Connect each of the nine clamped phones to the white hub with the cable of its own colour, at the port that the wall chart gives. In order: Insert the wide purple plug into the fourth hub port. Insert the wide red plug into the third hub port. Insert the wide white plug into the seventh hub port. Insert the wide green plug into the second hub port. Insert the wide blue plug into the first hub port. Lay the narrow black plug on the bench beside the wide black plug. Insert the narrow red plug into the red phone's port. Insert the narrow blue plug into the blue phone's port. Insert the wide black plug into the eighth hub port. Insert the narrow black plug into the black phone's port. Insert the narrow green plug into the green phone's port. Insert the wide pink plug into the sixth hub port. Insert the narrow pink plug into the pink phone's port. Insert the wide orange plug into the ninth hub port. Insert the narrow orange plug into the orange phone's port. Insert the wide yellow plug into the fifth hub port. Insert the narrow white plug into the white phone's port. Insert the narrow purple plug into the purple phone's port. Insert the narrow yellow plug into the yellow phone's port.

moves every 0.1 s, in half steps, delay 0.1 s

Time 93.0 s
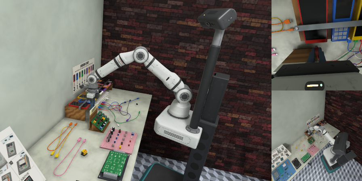C523 R438670548502600500516500599011e514560543

R490500502
R488498503
R486500502
R486500502
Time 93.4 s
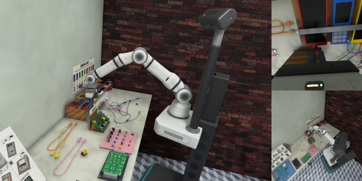C523 R436670549503600500516500599011e513562544

R484500502
R479500502
R477500503500500504500
R477500503
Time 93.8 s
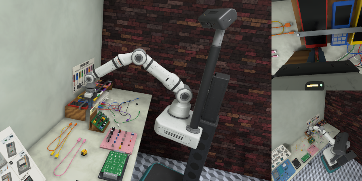C523 R434670549504600500517500599011e512564544

hold
hold
hold
hold
